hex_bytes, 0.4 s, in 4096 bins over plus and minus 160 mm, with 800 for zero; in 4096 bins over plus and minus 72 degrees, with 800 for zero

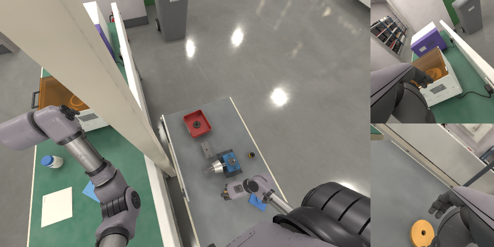R 254 906 -21, -1 100 0, -94 -1 -33, 62, tips 15 8 124, 24 85 125, 5 85 125, -11 41 66, -27 37 59. L -409 517 221, 0 100 0, 50 0 -87, 96, tips 15 12 123, 26 -105 124, 5 -106 125, -16 -106 122, -40 -102 103. Base. Head -30 66. Camera 945, 0 91 41, 100 0 0

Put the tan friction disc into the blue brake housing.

7F980091A80080080060F8007EA800800800800800800800800800800800800800800800800800800800000800800800800800800800800800800800800800800800800800800800800
